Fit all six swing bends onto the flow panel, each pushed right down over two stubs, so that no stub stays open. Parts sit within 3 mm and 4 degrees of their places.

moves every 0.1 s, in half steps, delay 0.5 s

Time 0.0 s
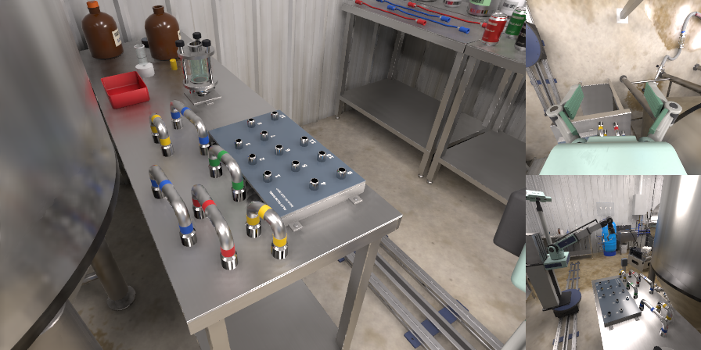C540 R543560268493596474414481454096e569515288

hold
B500497500
B500488500
B500476500
B500464500
B500454500
B500445500
B500438500
B500433500
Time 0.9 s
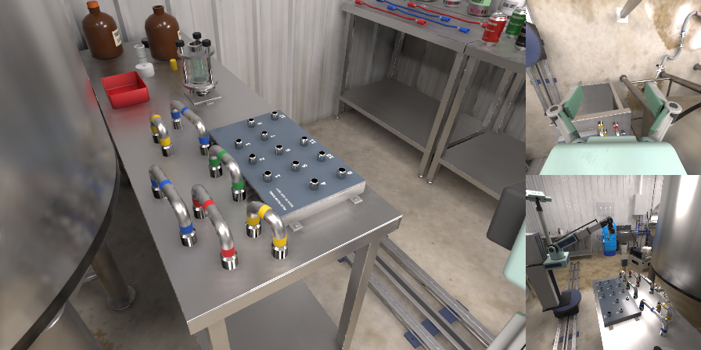C540 R541560272493596474414481453096e567515292

B500431500
B500431501
B500433501
B499437500
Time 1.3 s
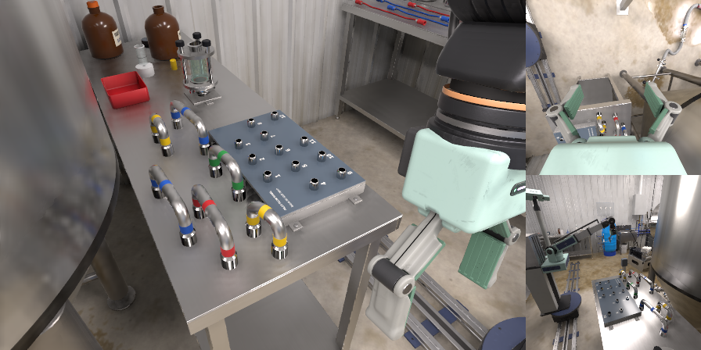C540 R530560291493596474414481453096e557515310

B499444500
B500452500
B501462500
B500474500
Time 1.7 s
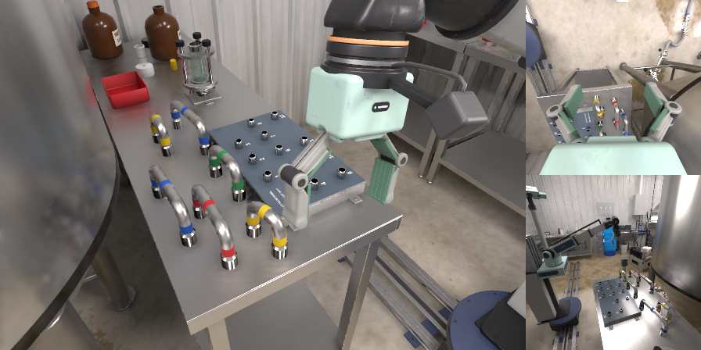C540 R516560315493596474414481453096e543515335

B499486500
hold
hold
hold
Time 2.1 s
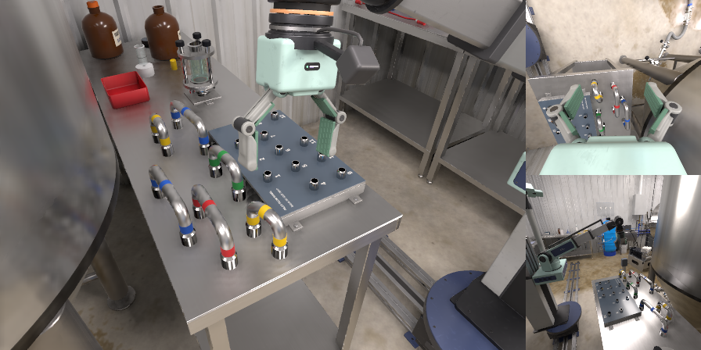C540 R506560335493596474414481453096e533515353

hold
hold
hold
R495506528496498504460
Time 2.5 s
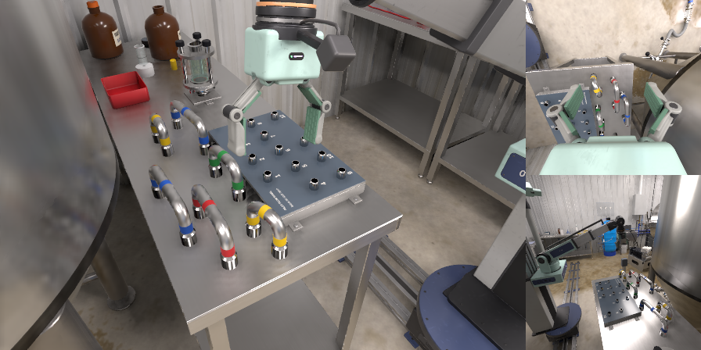C540 R505560337493596474414481453096e532515357

R492512558489496509460
R488520598483492515460
R484524622478492521467
R482528636478492523500
R482528642478492526500
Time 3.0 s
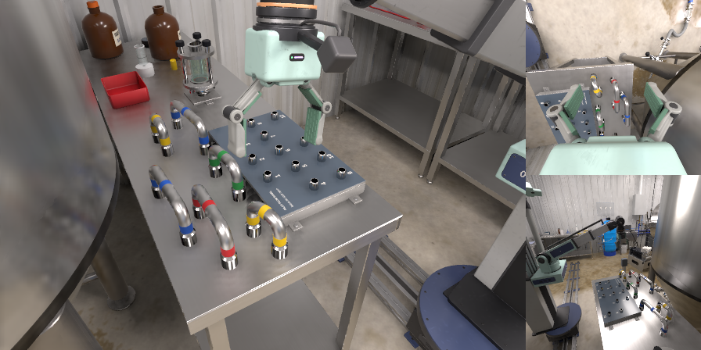C540 R505560337493596474414481453096e532515357

R481528644480494528500
R481528644481496529500
R479528645483498530500
R481528644484498532500
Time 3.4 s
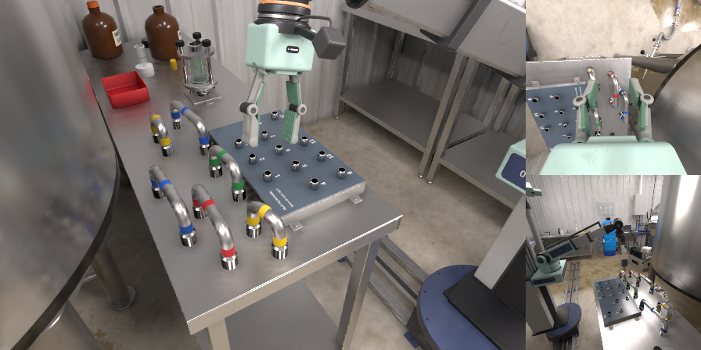C540 R503564354485592464418468452052e534521377

R481528646485500533500
R481528646487500532500
R481528646488502533500
R481532644491504533500
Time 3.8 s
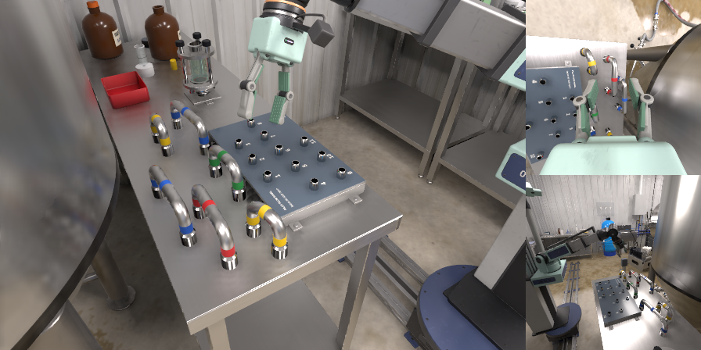C540 R500568376473584453426451455052e539529401

R482546631493506531500
R485560615494506527500
R488570580496504519500
R493568546
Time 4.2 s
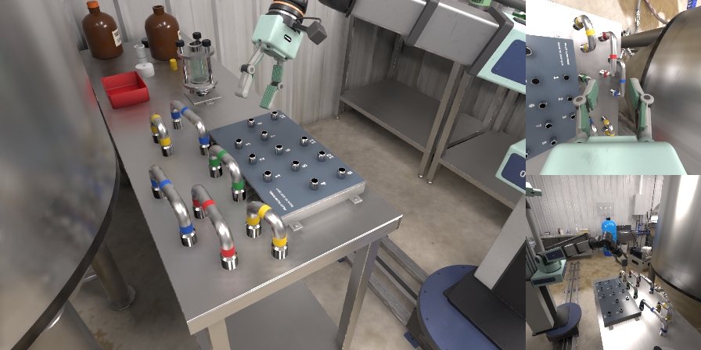C540 R497573399459574447436435459052e543537423

R499552518
R500534506
R501518501
hold
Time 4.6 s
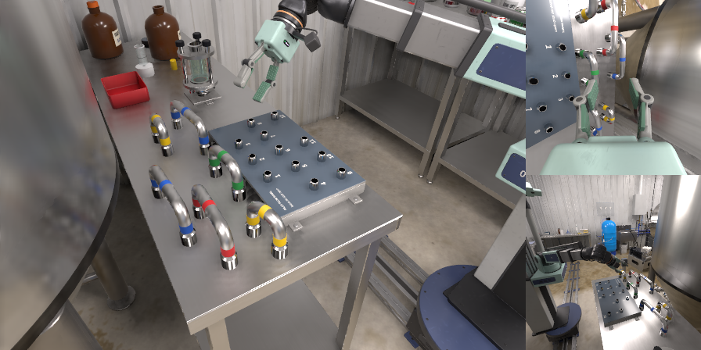C540 R494581418447565445446424463052e547549440

hold
hold
hold
R487514488
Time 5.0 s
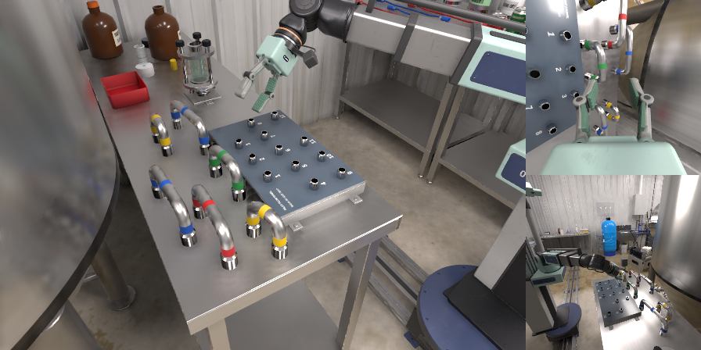C540 R494588421446564445447423463052e547555442

R471528475
R449548461500498500500
R438564452500496500500
R441582455
R452594461
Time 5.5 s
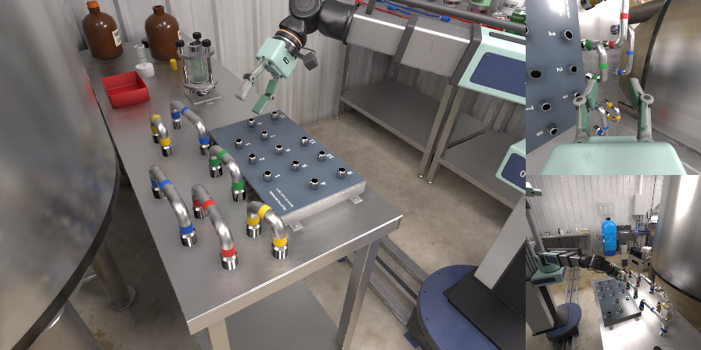C540 R494588420446564445447424463052e547556442

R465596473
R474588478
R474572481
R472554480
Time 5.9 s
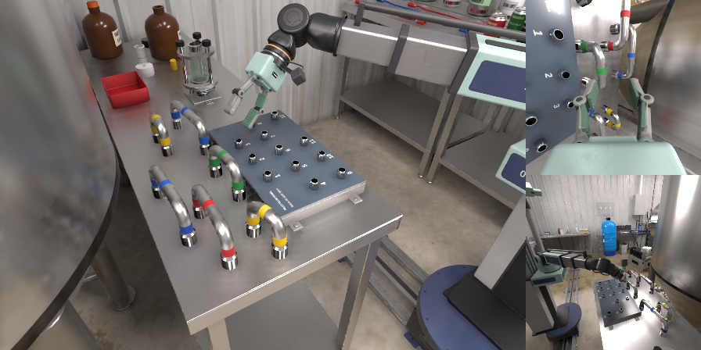C540 R485597414447564444448424463052e539563437

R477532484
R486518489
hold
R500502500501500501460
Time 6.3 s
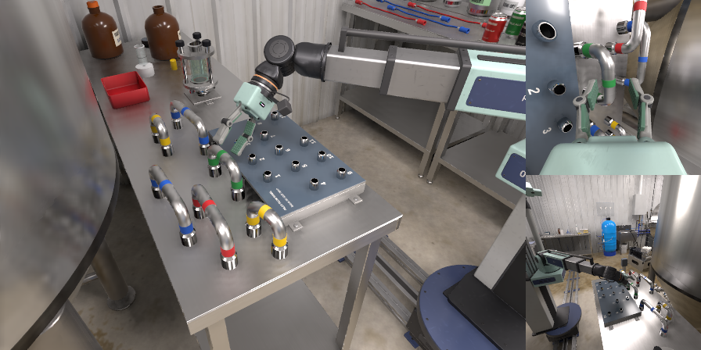C540 R480612410447564444448423463052e534575434

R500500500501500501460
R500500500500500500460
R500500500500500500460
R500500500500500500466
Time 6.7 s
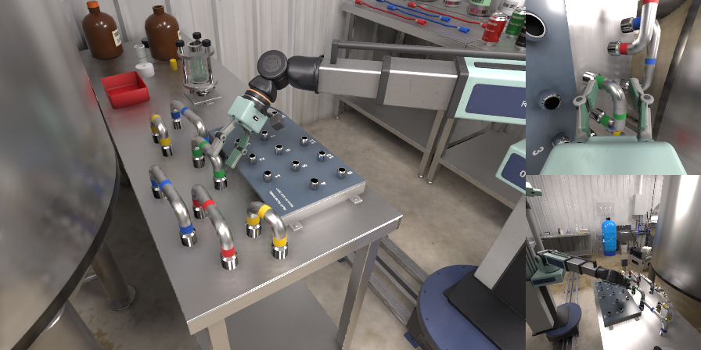C540 R477616408447564444448423462052e531579432

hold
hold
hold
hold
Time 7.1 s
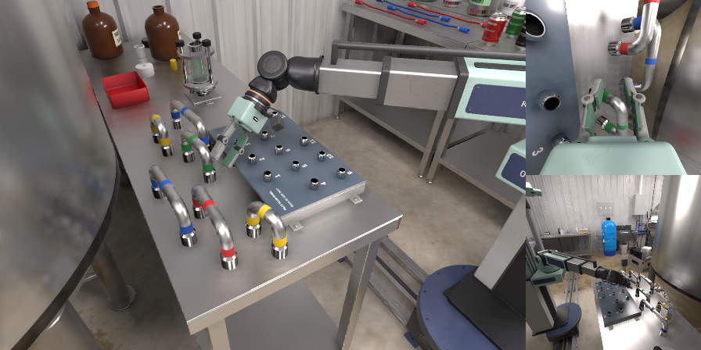C540 R477616408447564444448423462011e531579432

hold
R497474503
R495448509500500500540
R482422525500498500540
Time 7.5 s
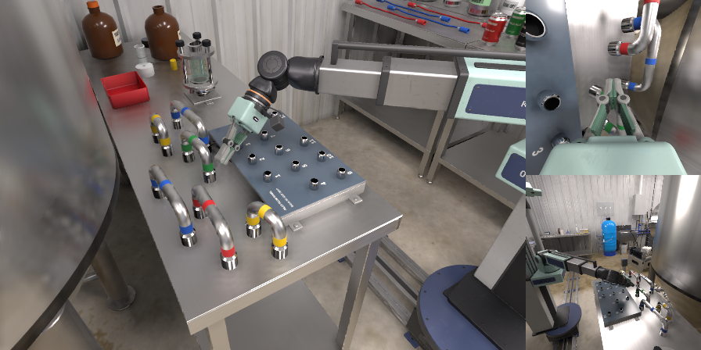C540 R477616408447564445448423462000e531579432

R470410543500496500540
R453412565500496500540
R443424581499494499540
R438444587499494499518
R440466584499494499500
R457494561500494500500
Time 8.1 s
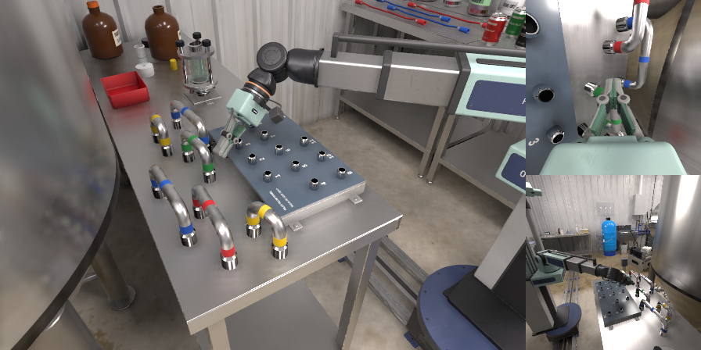C540 R476608410447564444448423462001e529571435

R474518536
R491526513
R497522503
R500512503
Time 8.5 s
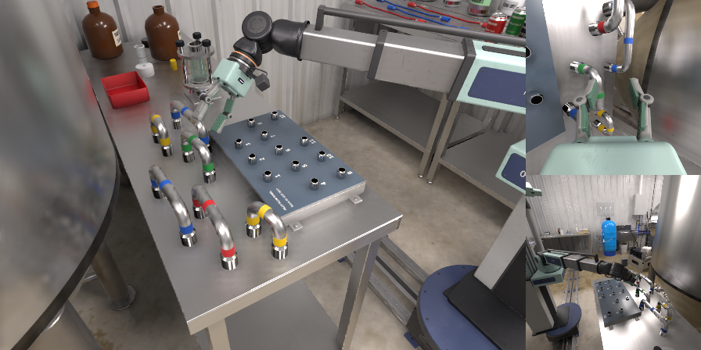C540 R466596423449564442449424460051e518562447

hold
hold
R500502500
hold
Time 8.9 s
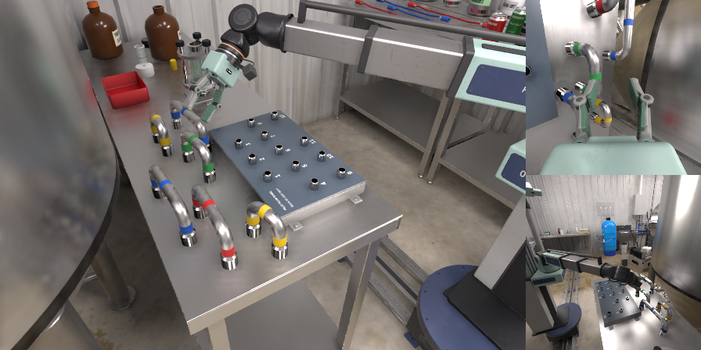C540 R463598428450564441450424459051e514564452

hold
hold
R497524497
R494548495
R487572491
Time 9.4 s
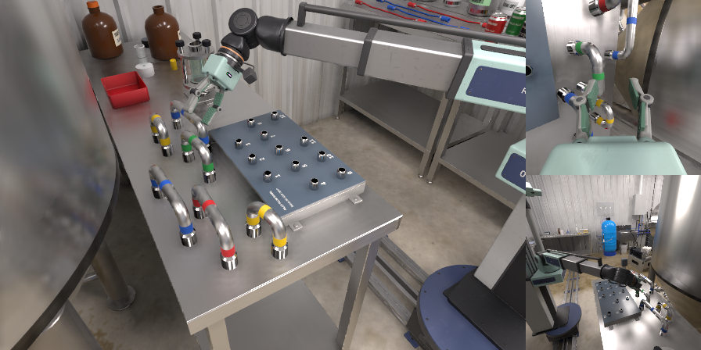C540 R463599428450564442450424459051e515565452

R481580488499502501500
R474570481
R472558477
R477534481500500500500
hold
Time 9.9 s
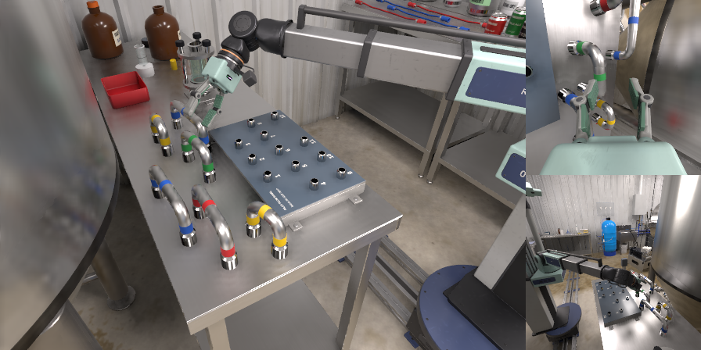C540 R463603428450564442450424459051e514570451

R494506497
R499502499500500500460
R500500500500500500460
R500500500500500500460
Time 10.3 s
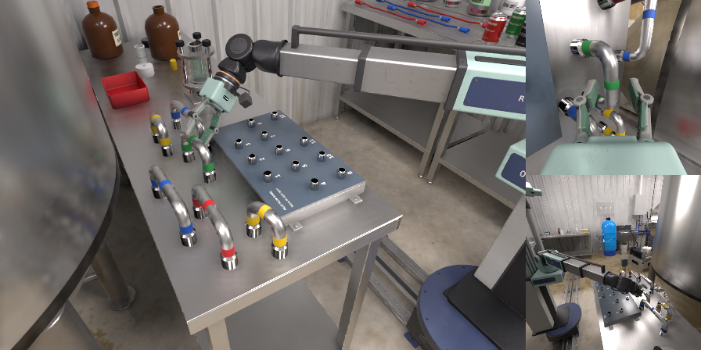C540 R459614425449563441450423460051e511579449

R500500500500500500460
R500500500500500500473
hold
hold
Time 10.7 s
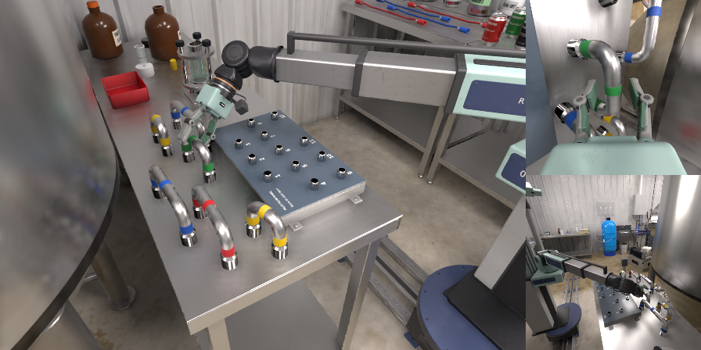C540 R457616424449563441450423460051e510579448

hold
R500472500
R500444500
R500404500
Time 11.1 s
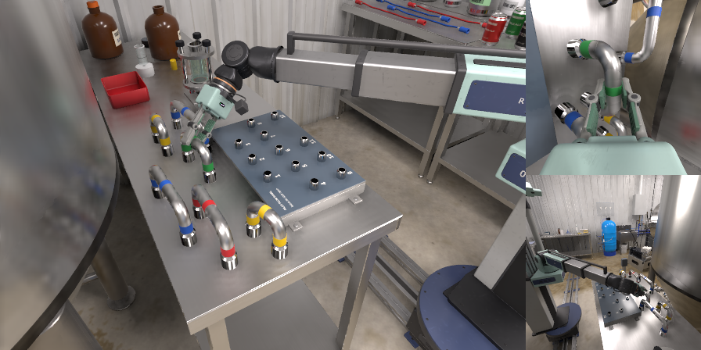C540 R458616424449563441450423460023e510579448

R501382501
R500380500
R500394500
R500430500
R500462500
hold
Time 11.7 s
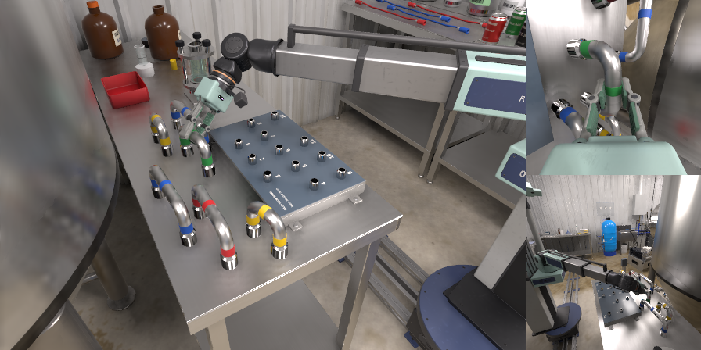C540 R457607424450564442450423460023e510569448

hold
hold
hold
R510484507500508500500
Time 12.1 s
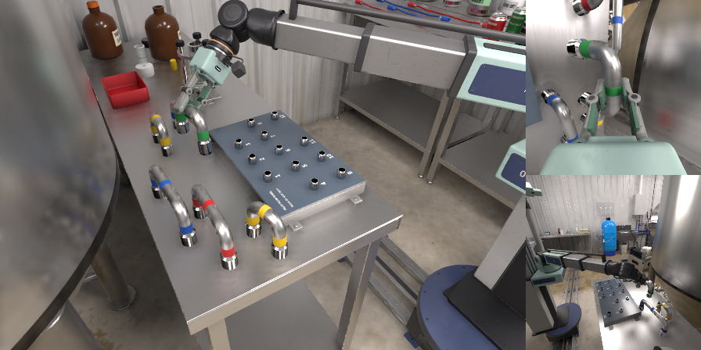C540 R457592424450564442450423460023e509558448

R519474515500518500500
R535476527500532500500
R545488537500542500500
R554500542500548500500
R557504545500552500500
